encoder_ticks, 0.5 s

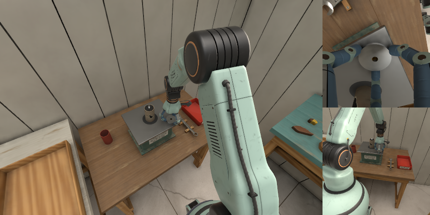R joints 15 32 102 3 39 -143, 465 -130 179, -1 0 -100, -58 81 1, 52, tips 0 -37 146, 28 16 147, -29 15 147. Torso joints 271. Base. Camera 43 171 820, 60 -34 -73, -49 -87 0
2218,2413,3207,2082,2492,425,52,0,-37,146,28,16,147,-29,15,147,271,0,0,2048

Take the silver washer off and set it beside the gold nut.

2218,2413,3207,2082,2493,425,91,0,-53,146,47,27,147,-46,27,147,271,0,0,2048
